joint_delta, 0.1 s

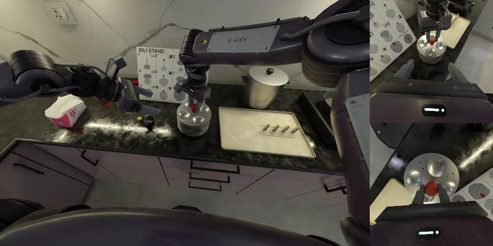R joints 118 -4 -127 69 -63 39 -157, 561 12 1020, 1 0 -100, 64 76 0, 32. L joints -30 101 36 127 -37 20 88, 473 166 1114, 38 -66 -64, -87 -50 0, 90. Torso joints 744. Base. Head 6 52. Camera 131 11 1448, 61 6 -79, 11 -99 0

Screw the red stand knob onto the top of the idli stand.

R497500499500502498501468 B500500500
